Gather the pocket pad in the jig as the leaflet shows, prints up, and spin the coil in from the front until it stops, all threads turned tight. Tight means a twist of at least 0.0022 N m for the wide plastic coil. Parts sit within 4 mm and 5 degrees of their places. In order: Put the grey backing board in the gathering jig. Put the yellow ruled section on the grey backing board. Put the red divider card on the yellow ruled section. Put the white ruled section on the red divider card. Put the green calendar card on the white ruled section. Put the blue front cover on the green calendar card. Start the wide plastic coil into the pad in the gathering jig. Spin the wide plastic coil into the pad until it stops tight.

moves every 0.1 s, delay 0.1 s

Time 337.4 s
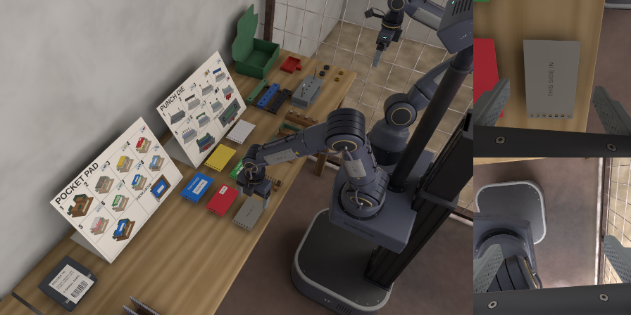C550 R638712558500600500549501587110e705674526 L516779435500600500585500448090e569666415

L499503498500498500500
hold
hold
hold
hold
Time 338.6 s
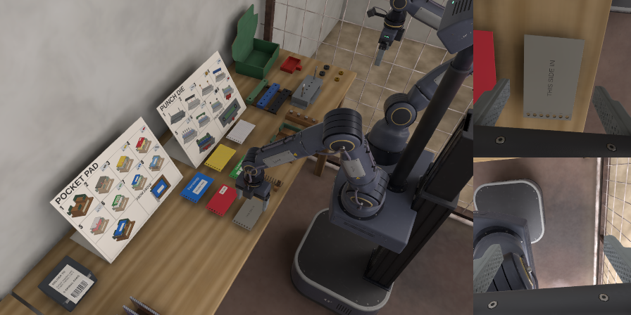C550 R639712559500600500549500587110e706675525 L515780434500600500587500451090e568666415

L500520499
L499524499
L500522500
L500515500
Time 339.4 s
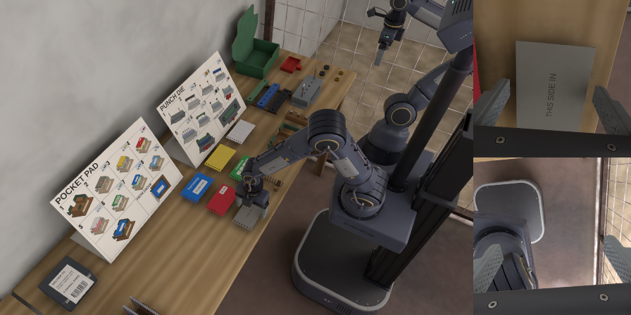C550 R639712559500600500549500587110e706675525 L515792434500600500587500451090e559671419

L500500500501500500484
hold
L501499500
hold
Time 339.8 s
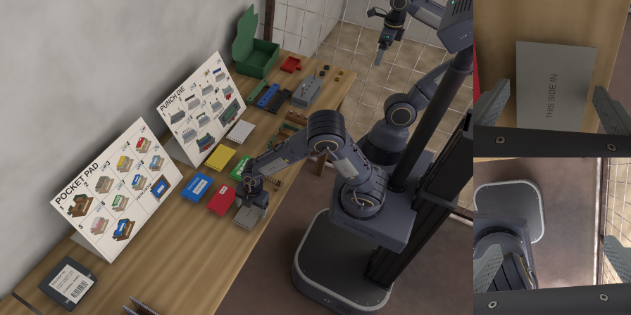C550 R639712559500600500549500587110e706675525 L515793434500600501587500451090e559671419

hold
hold
L501498500
L501491500
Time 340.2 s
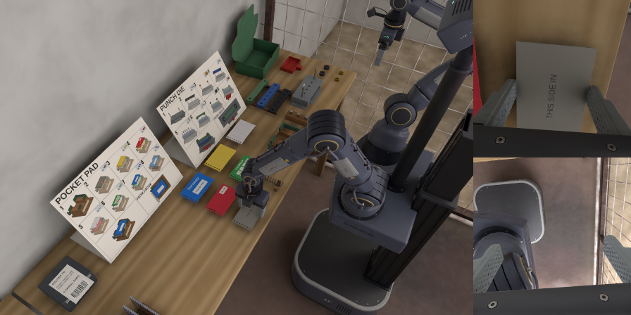C550 R639712559500600500549500587110e706675525 L515793434500600501587500451075e559671419

L501481500
L503466505
L506456512
L513460526
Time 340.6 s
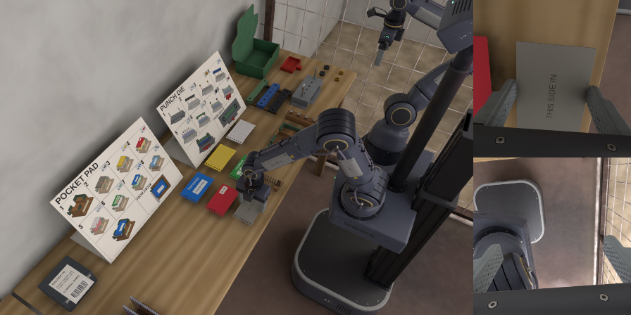C550 R639712559500600500549500587110e706675525 L516783436500600501587500451075e565668417

L519472539
R501500500 L523488548
L524497550
L526502552
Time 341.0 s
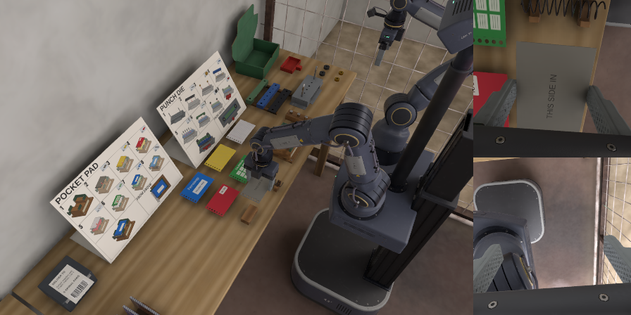C550 R640712559500600500549500587110e706675525 L523773453500600500587500451075e573664417

L525502551
L525502552
L525501553
L525501552
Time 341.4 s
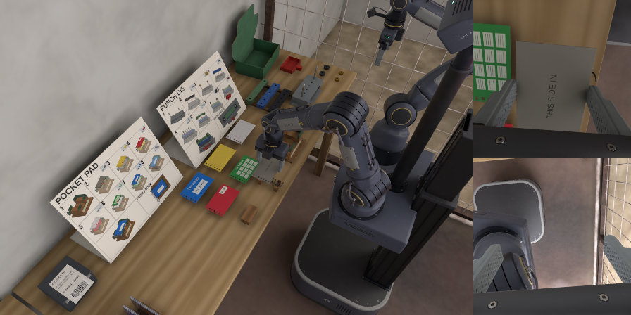C550 R640712559500600500549500587110e706675525 L534774475500600500587500451075e571664427

L525502551
L525502550
L526501552
L525501551e501508535
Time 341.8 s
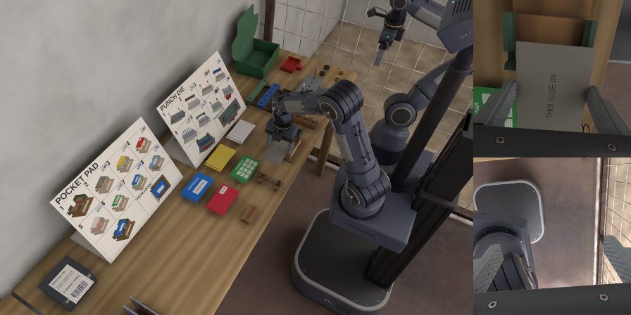C550 R640712559500600500549500587110e706675525 L544775497500600500587500451075e571665441

L523501547e502509533
L517501536e503508526
L512501523e503506517
L505500510
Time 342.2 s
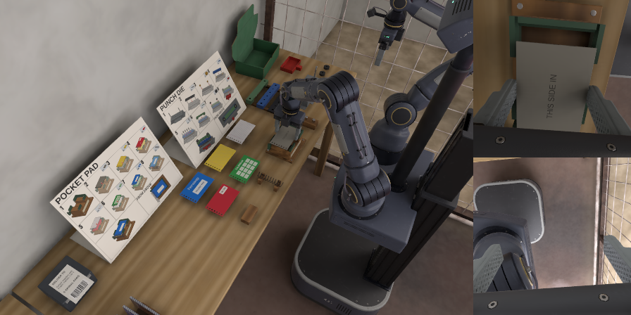C550 R640712559500600500549500587110e707675525 L552775515500600500587500451075e572669455

hold
L500499499
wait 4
L500500498
hold
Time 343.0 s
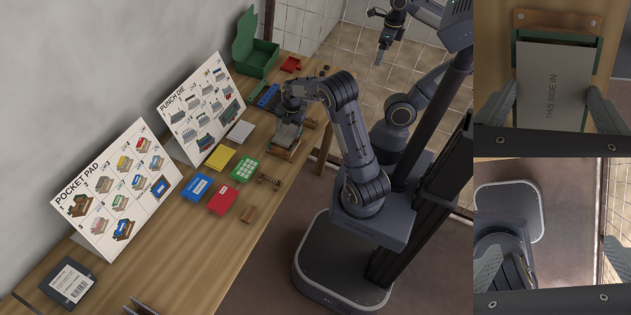C550 R640712559500600500549500587110e706675525 L553775517500600501587500451075e572670457

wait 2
L500504499
L500509499
L500512498
L500512499501500500500
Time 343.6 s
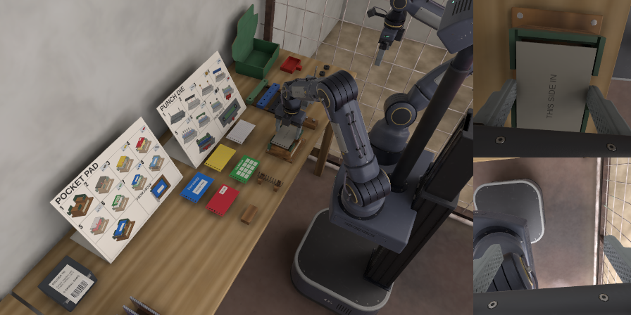C550 R640712559500600500549500587110e706675525 L552778517500600500587500451075e572670458

L501510499
L500509499
L500506499
L500503499500500500514
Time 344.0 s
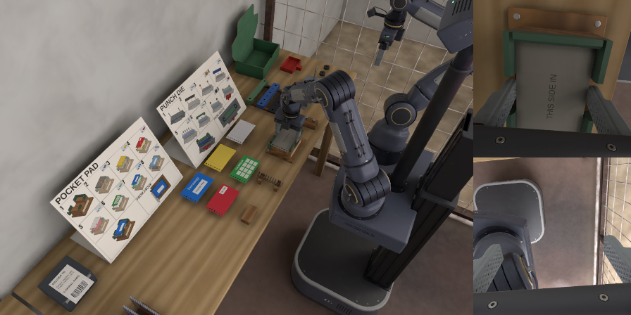C550 R640712559500600500549500587110e706675525 L552782517500600501587500451075e571672460

hold
hold
hold
hold
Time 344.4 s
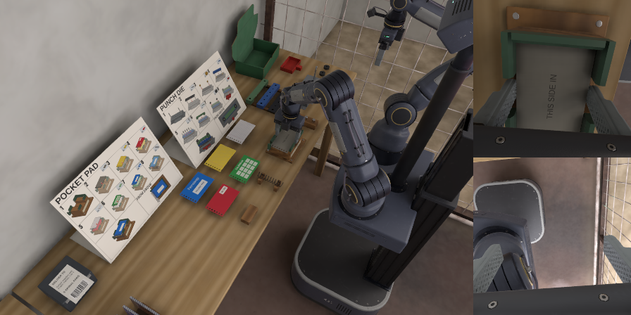C550 R640712559500600500549500587110e706675525 L552783517500600501587500451076e571672460

hold
L501498499
L501493498
L500485498
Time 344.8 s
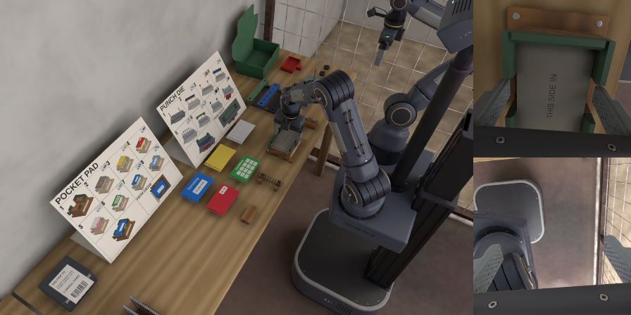C550 R640712559500600500549500587110e706675525 L552783517500600501587500451089e571672460

L495473497
L488467496
L474475493
L462488490
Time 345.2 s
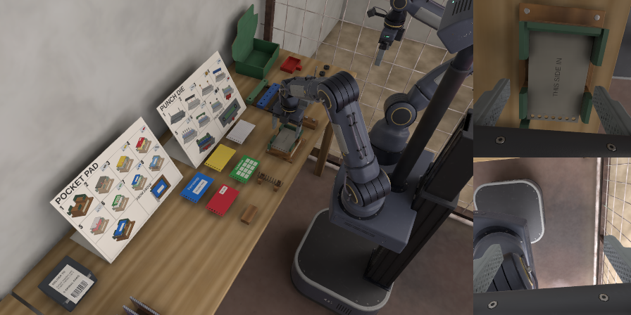C550 R640712559500600500549500587110e706675525 L549772516500600501587501451089e572669455

L454500488
L451506487
L450508486
L451508487
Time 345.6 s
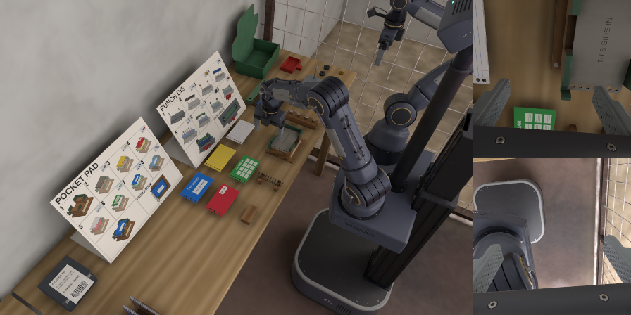C550 R640712559500600500549500587110e707675525 L530772511501600501587500451089e565672453

L450508487
L451508487
L450508486e474521500
L452508487e475522500
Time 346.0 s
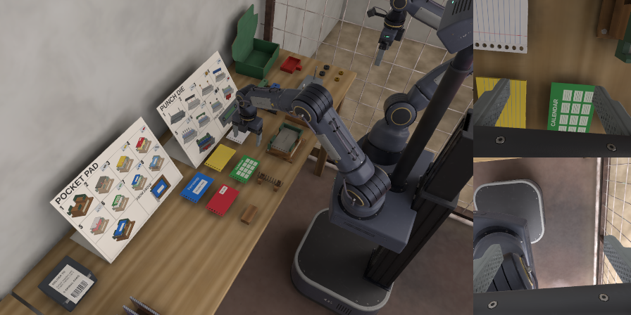C550 R640712559500600500549500587110e707675525 L511775506501600501587500451089e555678453

L453508488499500501500e476524502
L457507489
L467505491
L478503493
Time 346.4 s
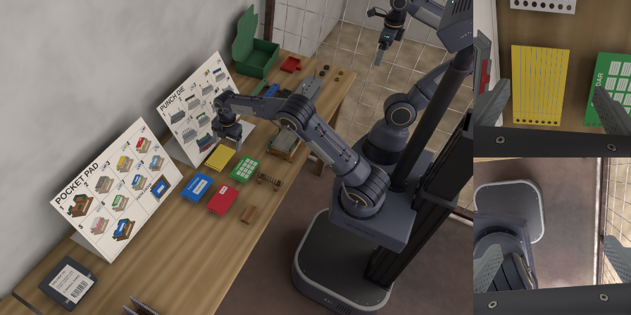C550 R640712559500600500549500587110e707675525 L490779500500600500587500451089e545688454

L490501497
hold
hold
hold
hold
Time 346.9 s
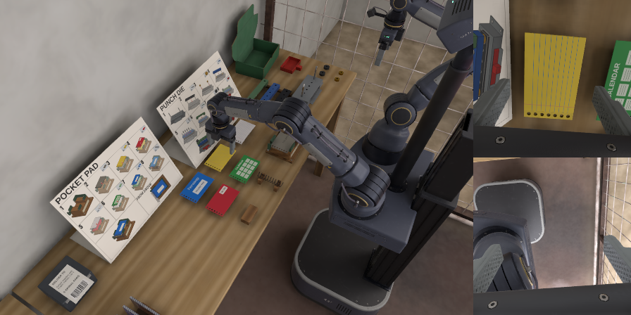C550 R640712559500600500549500587110e707675525 L486780499500600500587500451089e543692454

hold
hold
L501499500
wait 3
L501504499
L501510499
L501519499
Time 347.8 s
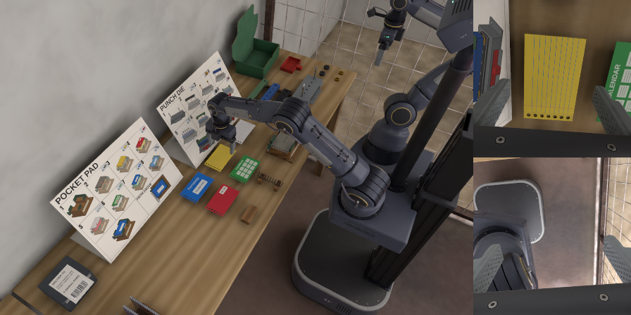C550 R640712559500600500549500587110e707675525 L486781499500600500587500451089e543692454

L501524500
L501522500
L501515499
L500509499
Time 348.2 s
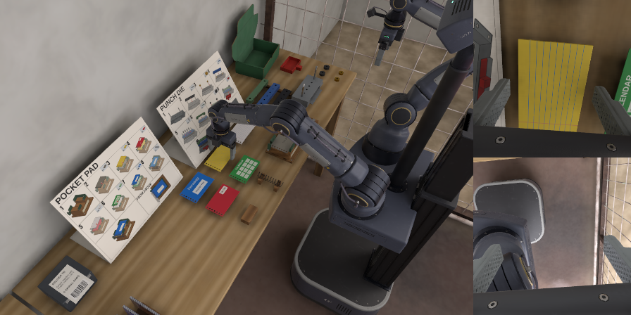C550 R640712559500600500549500587110e707675525 L486790500500600500587500451089e541696456

L500505499
hold
L501500500
L501499500500499500485
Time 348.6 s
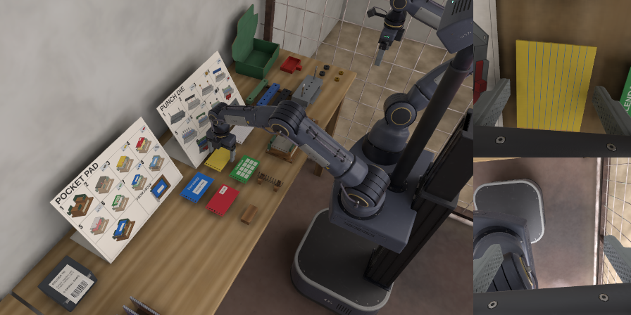C550 R640712559500600500549500587110e707675525 L486792499500600500587500451089e540697456

hold
hold
hold
hold
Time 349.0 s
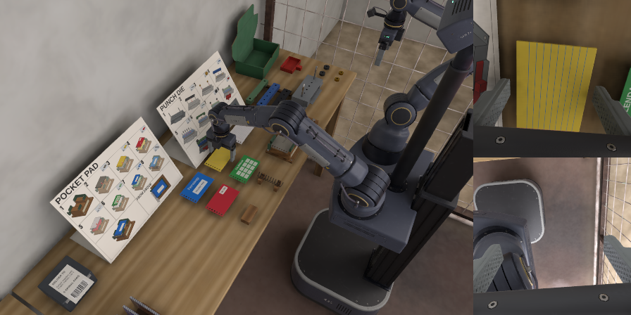C550 R640712559500600500549500587110e707675525 L486792500500600500588500452083e540697456

hold
L501498499
L501492499
L501484499
L504470500
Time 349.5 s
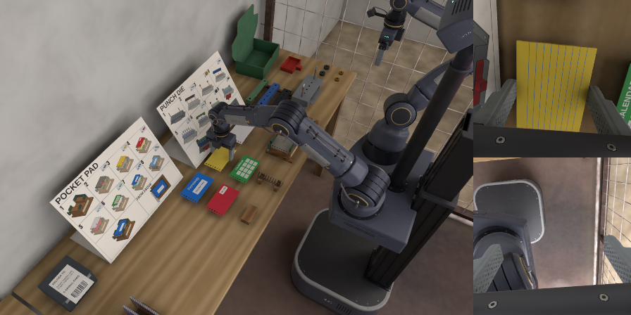C550 R640712559500600500549500587110e707675525 L486791500500600500587500452076e540696456

L509459502
L523461505
L536469508
L545483509
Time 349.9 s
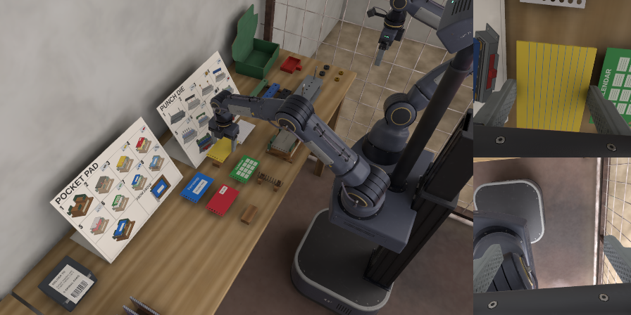C550 R640712559500600500549500587110e707675525 L488779500500600500587500452076e546688454

L550493511
L551500511
L551502511
L551502511
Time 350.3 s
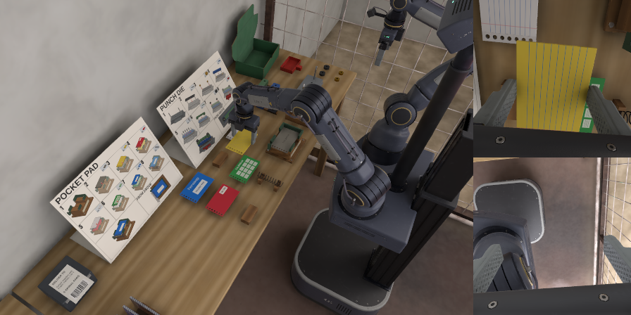C550 R640712559500600500549500587110e707675525 L510773506500600500588500452076e556678453

L551502511e517489500
L551501512e517490501
L551502511
L550502511
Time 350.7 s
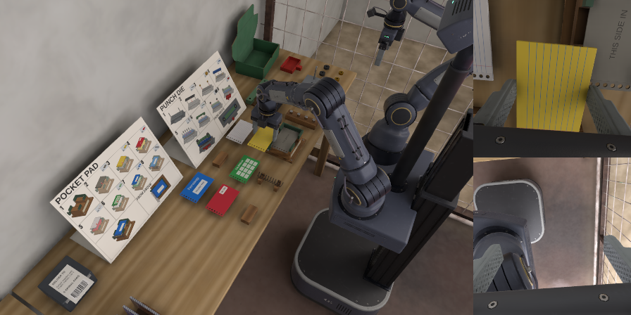C550 R640712559500600500549500587110e706675525 L529774511500600500588500452076e564673454

L546502510
L535501507
L523500504
L511500502
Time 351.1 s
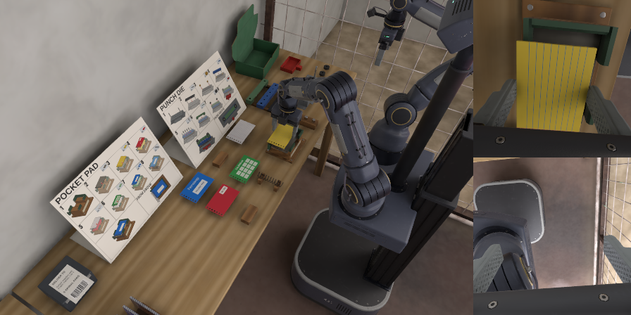C550 R640712559500600500549500587110e706675525 L550775516500600500587500452076e572670457

hold
hold
hold
L500499498
hold
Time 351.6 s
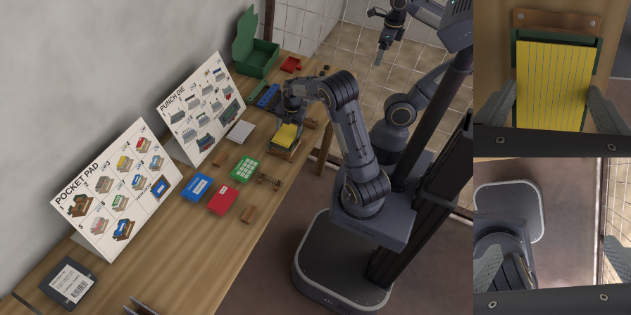C550 R640712559500600500549500587110e706675525 L553775517500600500588500452076e573669457

L500503498
L500508499
L500511499
L500511499
L500510498
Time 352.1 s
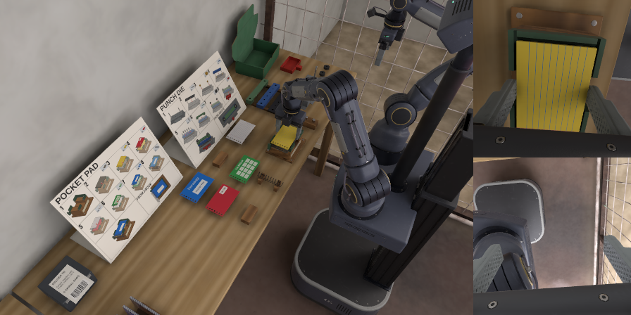C550 R640712559500600500549500587110e706675525 L553778517500600500588500452076e572670459

L500507499
L500504499
L500502499500500500514
L500501499
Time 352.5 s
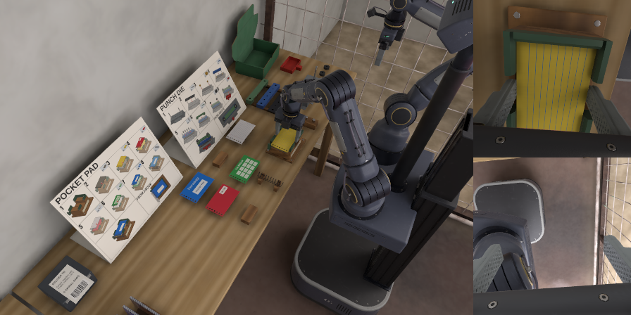C550 R640712559500600500549500587110e706675525 L553781517500600500587500452076e571671460

hold
hold
hold
hold
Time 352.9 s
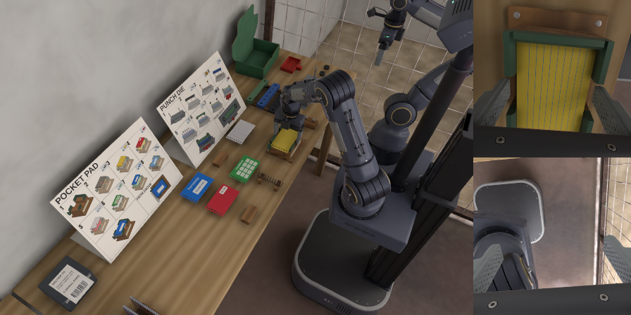C550 R640712559500600500549500587110e706675525 L552782517500600500588500452090e571672461

L501498499
L501491499
L499482497
L493472491
L485469483
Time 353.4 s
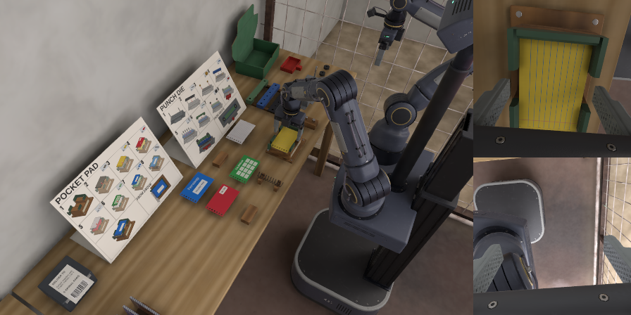C550 R640712559500600500549500587110e706675525 L552777516500600500588500452090e572670459

L475479472
L467494463
L461504457500500500500
L460507457
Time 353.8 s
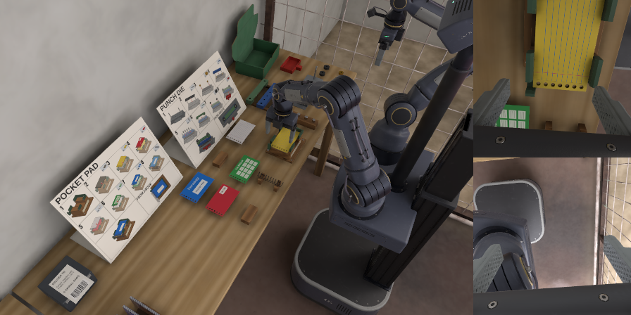C550 R640712559500600500549500587110e706675525 L543770506500600500587500452090e571667448

L461507457
L461507457
L461507457
L462507459
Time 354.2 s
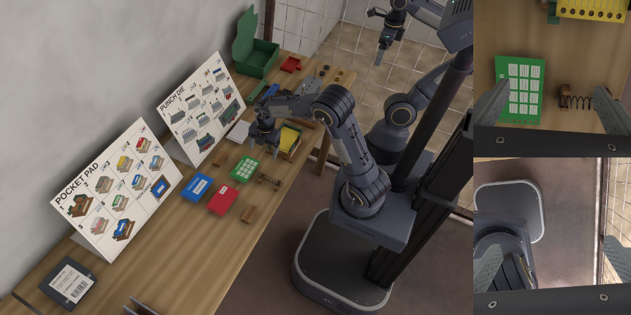C550 R640712559500600500549500587110e706675525 L526773488500600500588500452090e566668439

L462507459e485507482
L462507459
L461507457
L461507457
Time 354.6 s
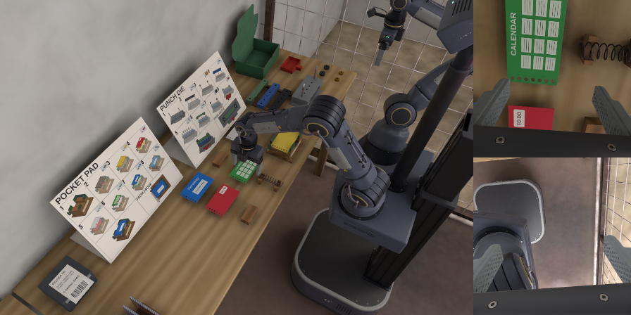C550 R640712559500600500549500587110e706675525 L508777469500600500587500452090e560671432

L462506458
L465506462
L473505470
L483503481
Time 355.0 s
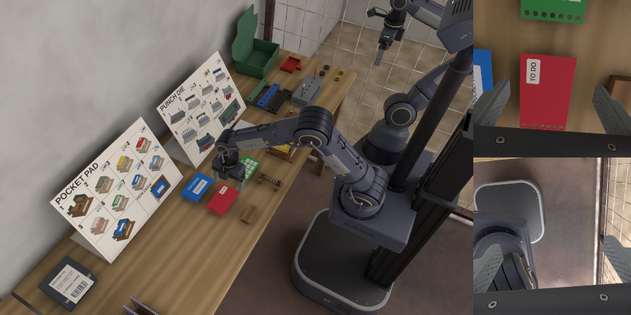C550 R639712559500600500549500587110e706675525 L493780452500600500587500452090e553675427

L492501491
hold
L501499500
L501499500500501500500
hold
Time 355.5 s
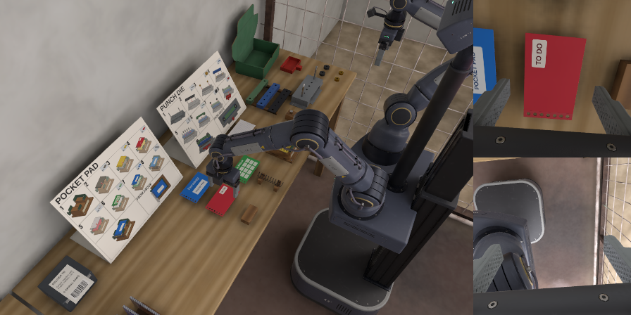C550 R639712559500600500549500587110e706675525 L490780448500600500587500452090e550677426

hold
L501504500
L501510500
L502519499
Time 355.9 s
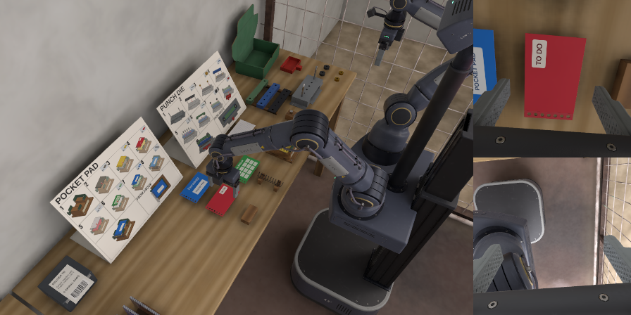C550 R640712559500600500549500587110e706675525 L490781448500600500587500451090e550678426

L501524500
L501522500
L501515500
L501509499
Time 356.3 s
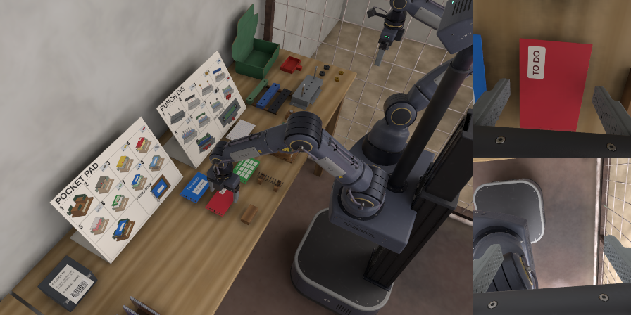C550 R639712559500600500549500587110e706675525 L490789448500600500587500451090e546681427

L501505499
L501502500
hold
hold
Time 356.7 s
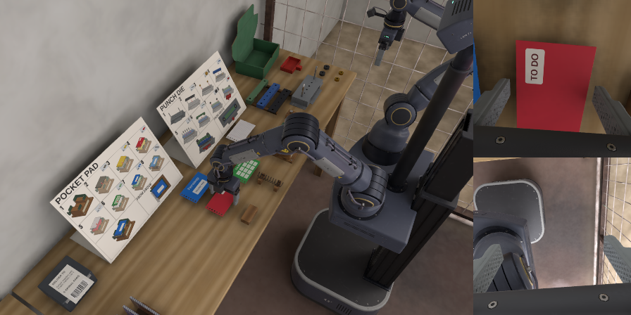C550 R639712559500600500549500587110e706675525 L490793448500600500587500451090e545682428

L500499499501500501485
hold
L501499499500500500500
hold
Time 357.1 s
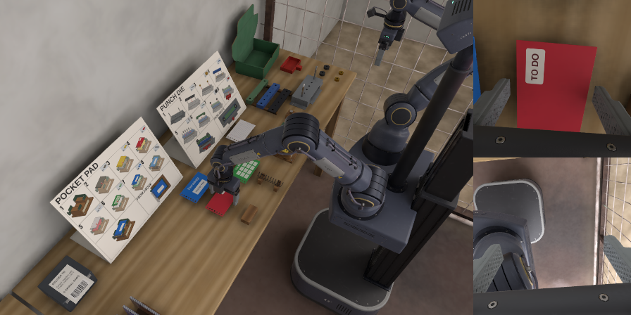C550 R639712559500600500549500587110e706675525 L490793448500600501587501451089e545682427

hold
hold
L501498500
L501492500
L501483500
